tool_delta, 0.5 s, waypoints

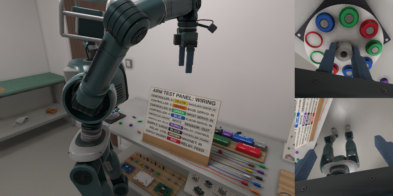R 139 145 683, 0 100 0, 4 0 -100, 110. L -295 620 1333, 1 100 0, 100 -1 -5, 29. Base. Camera 701, 0 37 93, 100 0 0

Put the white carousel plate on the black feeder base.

R500500501 L500500512500500500472 B500500500
